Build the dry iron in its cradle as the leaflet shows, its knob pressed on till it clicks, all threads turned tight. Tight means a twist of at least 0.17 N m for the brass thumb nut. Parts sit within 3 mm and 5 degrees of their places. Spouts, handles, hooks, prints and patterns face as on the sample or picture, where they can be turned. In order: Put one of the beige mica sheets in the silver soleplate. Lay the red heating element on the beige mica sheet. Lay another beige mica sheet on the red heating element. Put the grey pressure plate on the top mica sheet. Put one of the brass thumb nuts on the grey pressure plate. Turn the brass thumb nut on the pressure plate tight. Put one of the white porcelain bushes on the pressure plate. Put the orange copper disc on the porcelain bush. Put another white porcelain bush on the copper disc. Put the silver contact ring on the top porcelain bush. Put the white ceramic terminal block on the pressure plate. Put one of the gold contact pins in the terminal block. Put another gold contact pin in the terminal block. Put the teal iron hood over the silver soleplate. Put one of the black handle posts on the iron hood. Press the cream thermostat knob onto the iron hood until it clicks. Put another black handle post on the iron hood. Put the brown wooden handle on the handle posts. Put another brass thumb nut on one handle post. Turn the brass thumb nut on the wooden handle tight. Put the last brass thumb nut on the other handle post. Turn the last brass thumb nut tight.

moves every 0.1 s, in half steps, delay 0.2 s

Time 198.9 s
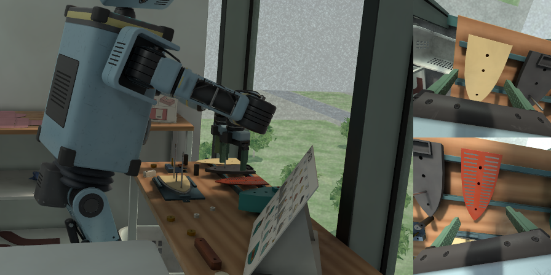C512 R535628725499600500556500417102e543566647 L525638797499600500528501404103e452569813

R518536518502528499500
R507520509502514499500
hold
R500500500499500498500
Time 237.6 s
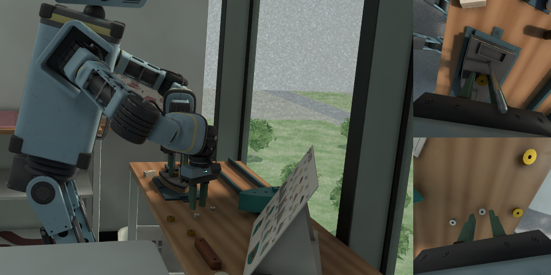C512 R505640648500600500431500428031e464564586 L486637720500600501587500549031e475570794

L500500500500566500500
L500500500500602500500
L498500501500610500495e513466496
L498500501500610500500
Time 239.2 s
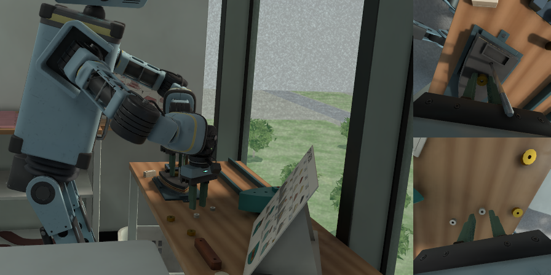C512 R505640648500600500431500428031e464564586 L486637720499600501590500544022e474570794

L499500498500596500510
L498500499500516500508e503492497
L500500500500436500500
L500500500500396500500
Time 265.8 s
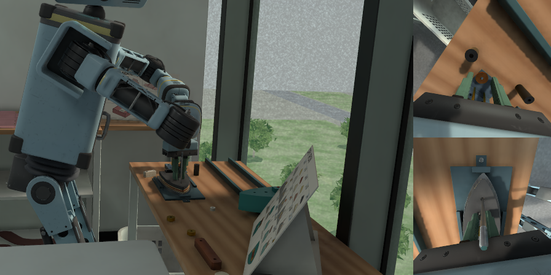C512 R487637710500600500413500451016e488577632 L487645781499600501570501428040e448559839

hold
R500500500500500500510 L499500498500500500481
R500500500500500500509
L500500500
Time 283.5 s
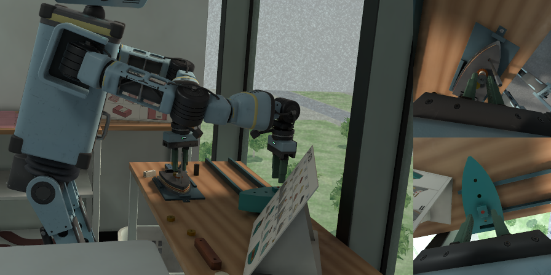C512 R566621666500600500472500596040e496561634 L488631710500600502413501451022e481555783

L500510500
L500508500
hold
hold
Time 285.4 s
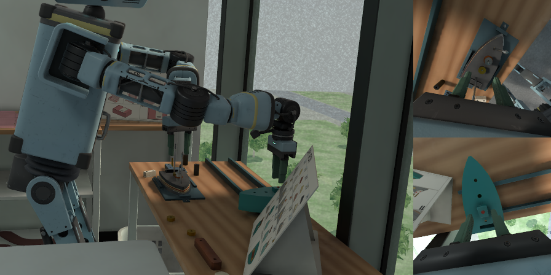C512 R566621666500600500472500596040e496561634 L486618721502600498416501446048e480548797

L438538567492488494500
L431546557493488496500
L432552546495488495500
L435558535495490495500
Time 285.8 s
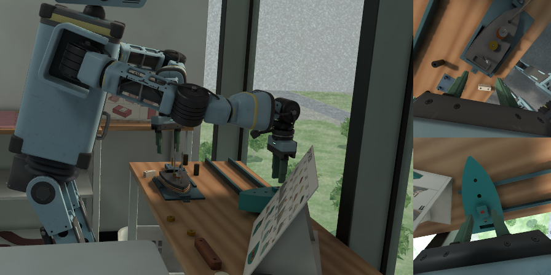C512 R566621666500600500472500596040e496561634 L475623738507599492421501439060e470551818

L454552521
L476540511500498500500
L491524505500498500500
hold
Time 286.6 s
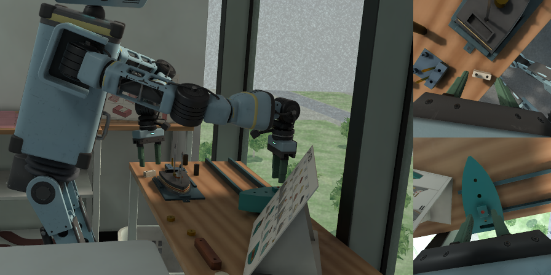C512 R566621666500600500472500596040e496561634 L460638747511599489426501433060e460562827

L500536500500502500500
L500526500
L499514498
hold
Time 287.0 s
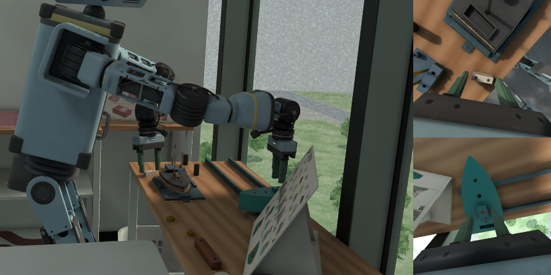C512 R566621666500600500472500596040e496561634 L460644747511599489425501434060e459565826

L500500500
L500500500500500500477
hold
L500500500
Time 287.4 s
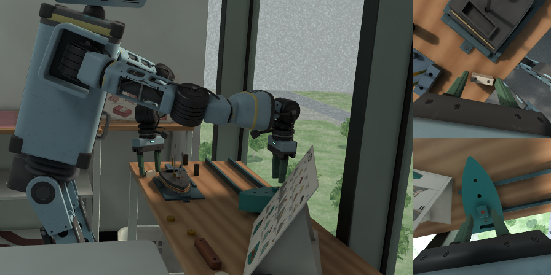C512 R566621666500600500472500596040e496561634 L460645747511599489425501434060e459566826

hold
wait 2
L505470496500502500500
L512440492500508500500
L532430481500518500500
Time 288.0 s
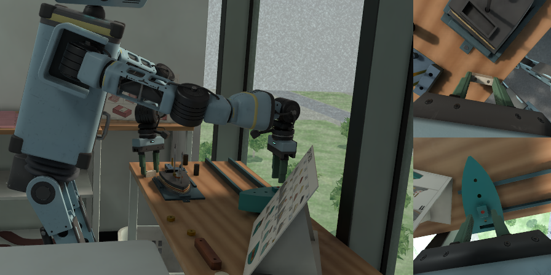C512 R566621666500600500472500596040e496561634 L460645747511599489425501434046e459566826

L549436467500530500500
L559452460500536500500
L561470460500538500500
L560488462500538500500
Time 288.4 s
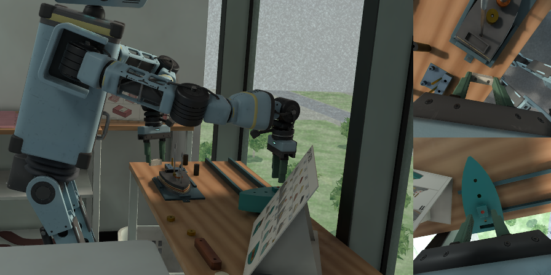C512 R566621666500600500472500596040e496561634 L467632743510599487417501444046e465556823

L555502466500534500500
L537520477500522500500
L520532488499512498500
L505524496
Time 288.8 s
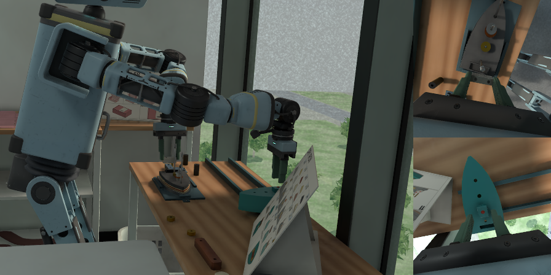C512 R566621666500600500472500596040e496561634 L480629734505599485405500469046e472550815

hold
hold
hold
hold
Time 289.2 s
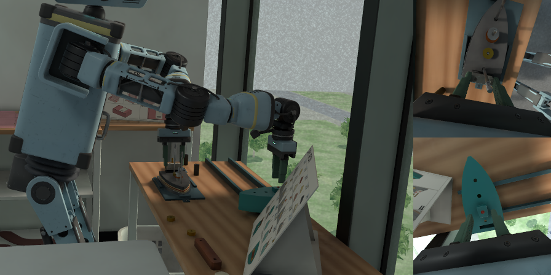C512 R566621666500600500471500596040e496561634 L482633733505599485403501474046e473552813

L498504501
L498508501
L500510500
L500510500
L501510502
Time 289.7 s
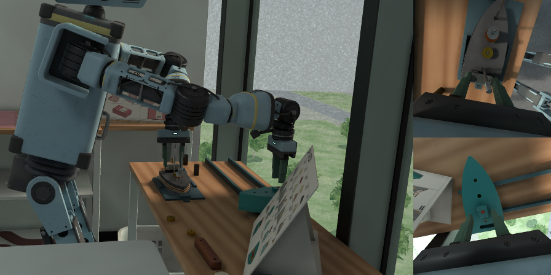C512 R566621666500600500472500596040e496561634 L482634733505599485403501474046e473552813

L501508502
L500504500
hold
hold
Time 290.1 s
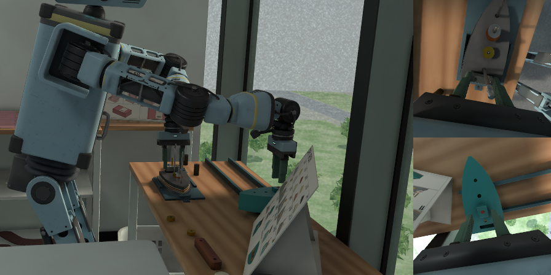C512 R566621666500600500472500596040e496561634 L482636733505599485403501474046e472554813

L500502500500500500510
L500502500500500500509
hold
hold
hold
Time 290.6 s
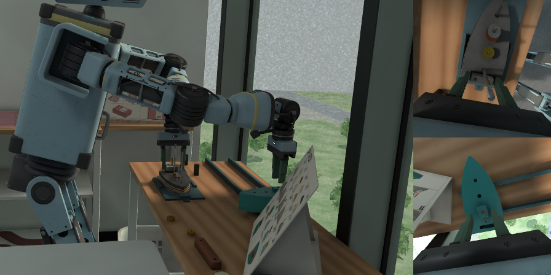C512 R566621666500600500472500596040e496561634 L482636733505599485403500474055e472554813

hold
L500474500
L501450504501498502490
L500446523502488501500
L498458546507478502480
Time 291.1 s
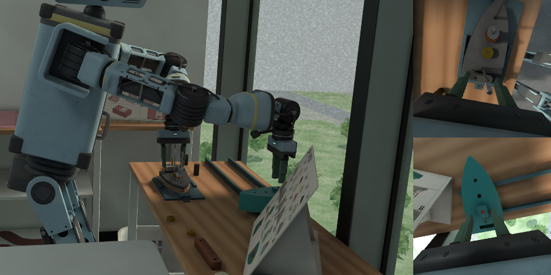C512 R566621666500600500472500596040e496561634 L482632733505599485403501474055e473553813

L501476570509470504500
L501490585510468506487
L498502590510468507500
L498510590510468507500
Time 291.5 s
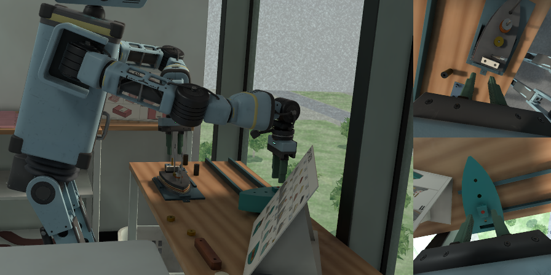C512 R566621666500600500472500596040e496561634 L482625745505599491410500457022e469546820

L497520586510470506500
L498526575510472506500e466498534
L500528550505478505500
L501524527503484503500
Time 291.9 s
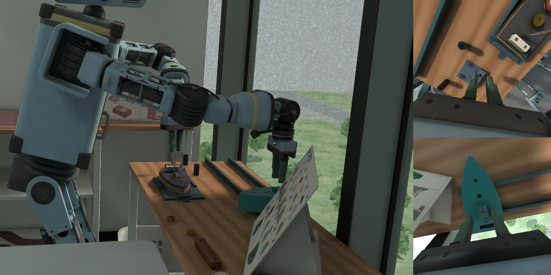C512 R566621666500600500472500596040e496561634 L481628764501600499422500437018e460545832

L499516511
L501504502
L500500500
hold
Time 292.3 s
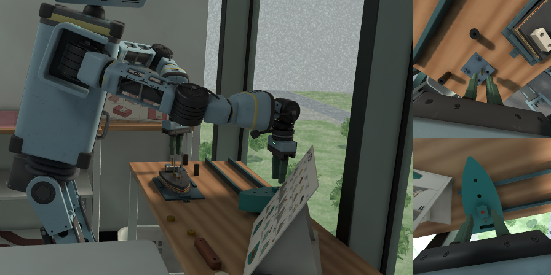C512 R566621666500600500471500596040e495560634 L481632769499600501429500430018e457546835

L500504500
L500520500
L500536500
L500538500
L500530500
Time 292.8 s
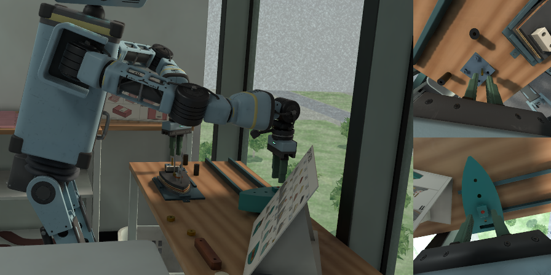C512 R566621666500600500472500596040e495560634 L481633769499600501429500430018e457547834

L500516500
hold
L500500500
L500500500500500500482
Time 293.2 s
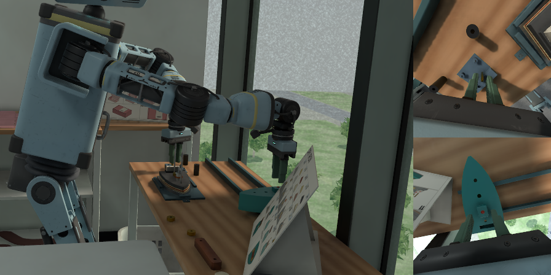C512 R566621666500600500472500596040e495560634 L481640769499600501429500430018e457551833

hold
hold
hold
hold
hold
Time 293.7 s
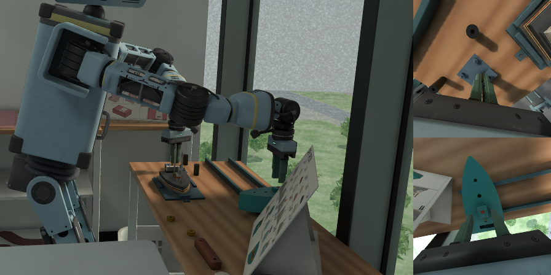C512 R566621666500600500472500596040e495560634 L481640769499600501429500430004e457551833

L500476500
L499448498
L499428488500498500500
R500500500 L497420476500494500500
L496424455500490500500
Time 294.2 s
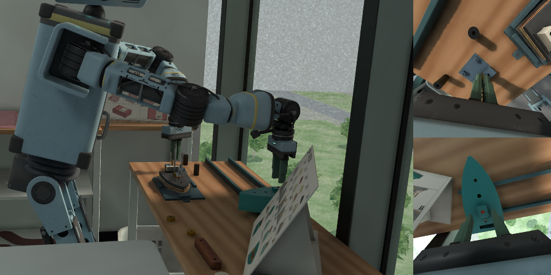C512 R566621666500600500471500596040e495560634 L481634769499600501429500430004e457548834

L495432437500488500500e541468461
L495440424501486502500e551470446
L494448419501484502500
L493456415500482500500
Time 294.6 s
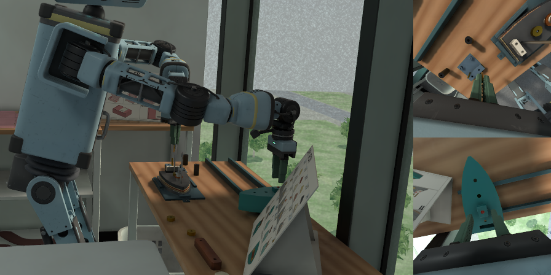C512 R566621666500600500471500596040e496560634 L481618760500600501434500425004e462541830

L492466413500482500500
L494490421500484500500
L496520433498486501500
L497554459498492501500
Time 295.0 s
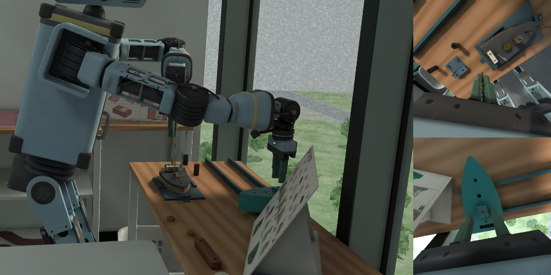C512 R566621666500600500472500596040e496560634 L479608741499600501444501417004e473537816

L499574488e507540481
L501566502
L501546502
L500524500
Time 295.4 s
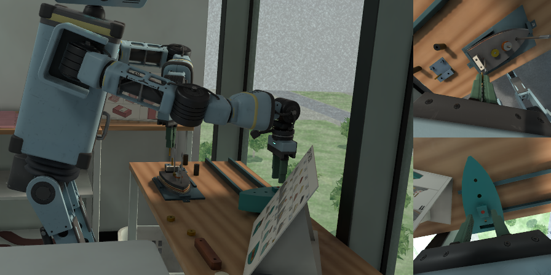C512 R566621666500600500472500596040e496561634 L479618732499600501449500414004e477544806

hold
hold
hold
hold
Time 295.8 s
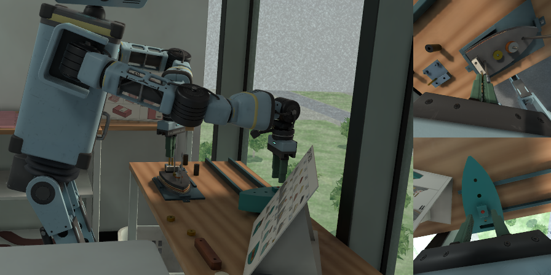C512 R566621666500600500472500596040e496561634 L479624732499600501449500414004e477547805

L500502500
L502506501
L501510502
L500512500500498500500
L500512500
L500512500
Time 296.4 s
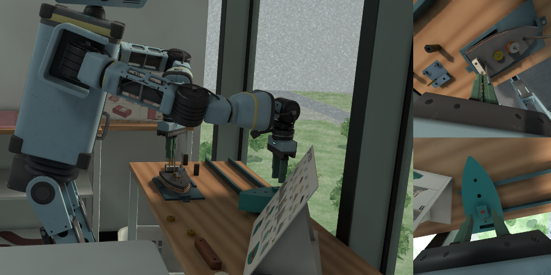C512 R566621666500600500472500596040e496561634 L479626732499600501449500414004e477548805

L500512500
L500510500
L500510500
hold
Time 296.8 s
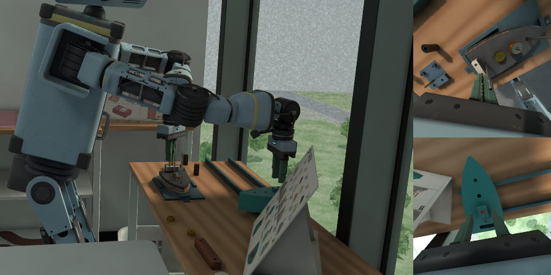C512 R566621666500600500472500596040e496561634 L479628732499600501450500413004e477550805

hold
L500500500
hold
L500500500500500500510
hold
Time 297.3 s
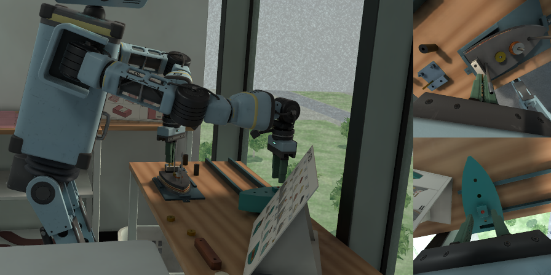C512 R566621666500600500472500596040e496561634 L479630732499600501450500413004e477551805

hold
hold
hold
hold
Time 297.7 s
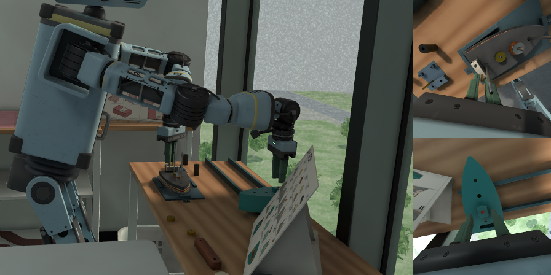C512 R566621666500600500472500596040e496561634 L479630732499600501450500413014e477551805

hold
hold
hold
L500474500
L500446500
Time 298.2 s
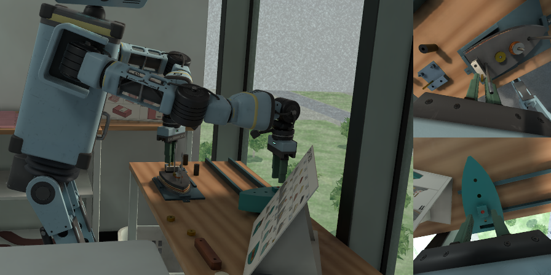C512 R566621666500600500472500596040e496561634 L479630732499600501450500413014e477551805

L500426500
L501422502500498500500
L500432515500484500500
L499448532500468500500
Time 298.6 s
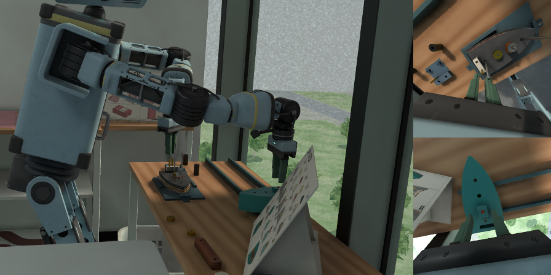C512 R566621666500600500472500596040e496561634 L479620732499600501450500413014e477545806

L500480560501454502500e470482556
L502510587501444502500e455496577
L500528596500442500500
L498538596500444500504
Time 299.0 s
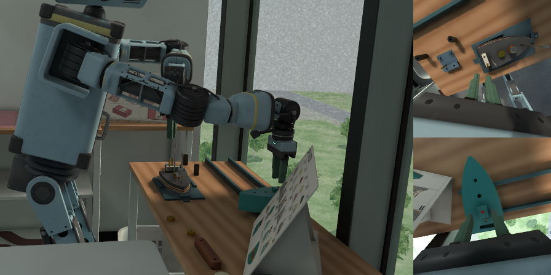C512 R566621666500600500472500596040e496561634 L479609740499600501470500405014e473538814

L499542594502446499500
L500548587502450499500
L502558581500450500500
L501562570500452500500
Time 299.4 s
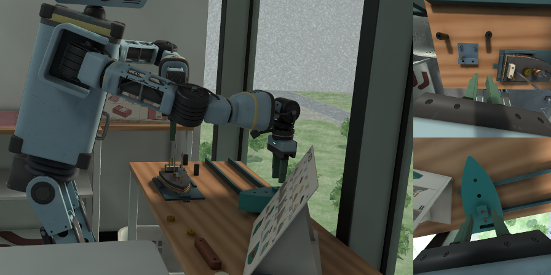C512 R566621666500600500472500596040e496561634 L479616760499600501513501401018e460542832

L500554546502464499500
L500542523502478499500
L500522506500490500500
L500508500500496500500
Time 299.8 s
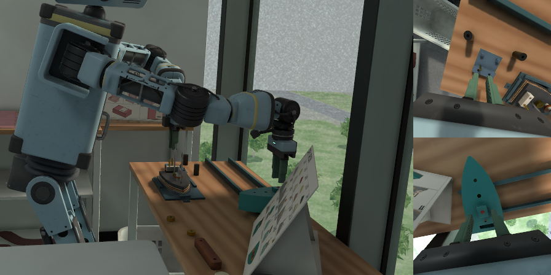C512 R566621666500600500472500596040e496561634 L478629775499600501545501411018e449548841

hold
hold
L500518500e505502495
L500538500
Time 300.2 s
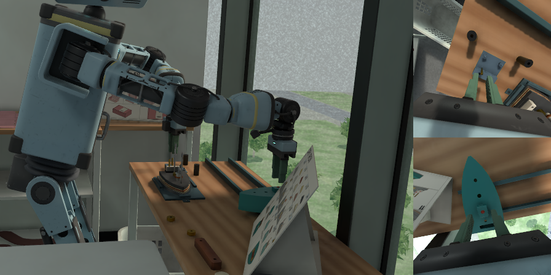C512 R566621666500600500472500596040e496561634 L478632776499600501550501413018e449550841

L501540502
L500530500
L500514500
hold
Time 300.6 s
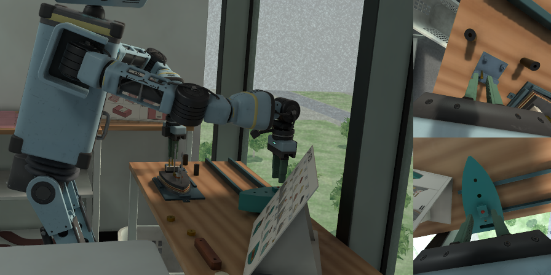C512 R566621666500600500471500596040e496560634 L478638776499600501550501413018e450552840

hold
L500500500500500500482
hold
hold
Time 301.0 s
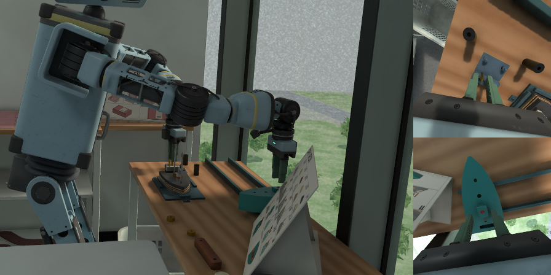C512 R566621666500600500471500596040e496560634 L478640776499600501549501413018e450553839

hold
hold
hold
L500474500
L501446498
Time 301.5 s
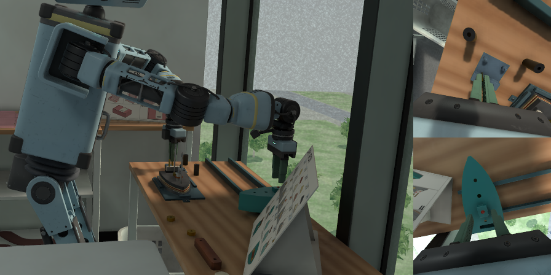C512 R566621666500600500472500596040e496560634 L478640776499600501550501413004e450553839

L503424487500498500500
L504418470500494500500
L508422446500490500500e540466472
L512434426501488502500
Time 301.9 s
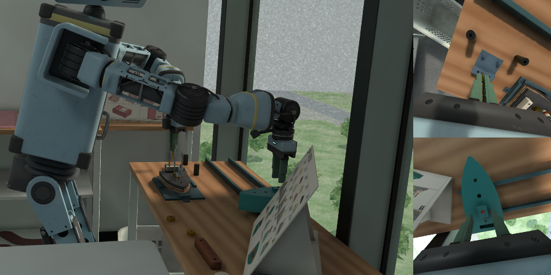C512 R566621666500600500472500596040e496560634 L479627774500600501551501414004e449549840

L513444415501486502500
L515452413500484500500
L516458408499484498500
L513466407500484500500e559486421
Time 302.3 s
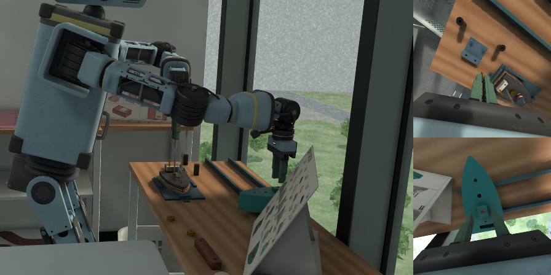C512 R566621666500600500472500596040e496560634 L482613758499600501559502419004e461543831

L514486409498484501500e552494419
L515510419498486501500
L507550452500492500500
L503576487
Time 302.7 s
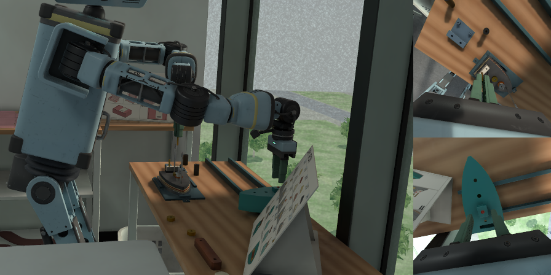C512 R566621666500600500472500596040e496560634 L485608738499600501568501427004e473540814

L499574502
L499552502
L500526500
hold
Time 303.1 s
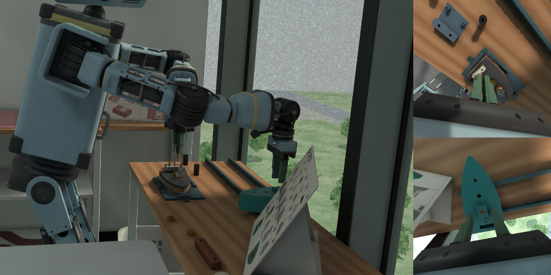C512 R566621666500600500471500596040e496561634 L485622734499600502570502429004e476549807

hold
hold
hold
L500504500
L500506500500498500500
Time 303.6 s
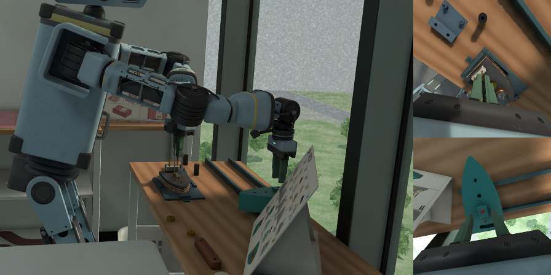C512 R566621666500600500472500596040e496561634 L486624734500600502570501429004e476551807

L498510501
L498510501
L500512500
L502512499
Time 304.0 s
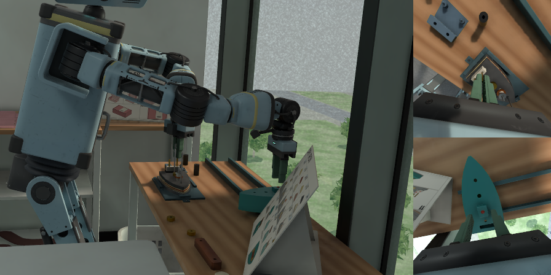C512 R566621666500600500472500596040e496561634 L485626734500600502571501429004e476552807

L500512500
L500510500
L500510500
L500510500
